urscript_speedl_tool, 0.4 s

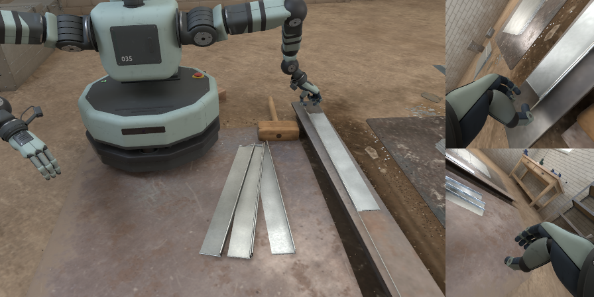R -453 538 700, 28 96 -7, 70 -26 -66, 36, tips 13 15 104, 18 63 105, 3 64 105, -10 65 102. L 347 695 1304, -1 100 0, -100 -1 -4, 14, tips 14 -21 91, 15 -58 91, 5 -36 62, -8 -34 56. Camera 797, -2 57 82, 100 3 0

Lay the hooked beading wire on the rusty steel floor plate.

speedl(in_tool([0.000, 0.000, 0.000, 0.00, 0.00, 0.00]), a=5) # right
rq_move(143) # right
set_thumb([0.000, 0.000, 0.000]) # right
set_index([0.000, 0.000, 0.000]) # right
set_middle([0.000, 0.000, 0.000]) # right
set_ring([0.000, 0.000, 0.000]) # right
speedl(in_tool([-0.006, 0.014, 0.021, 0.00, 0.00, 0.00]), a=5) # left
rq_move(211) # left
set_thumb([0.000, 0.000, 0.000]) # left
set_index([0.000, 0.000, 0.000]) # left
set_middle([0.000, 0.000, 0.000]) # left
set_ring([0.000, 0.000, 0.000]) # left
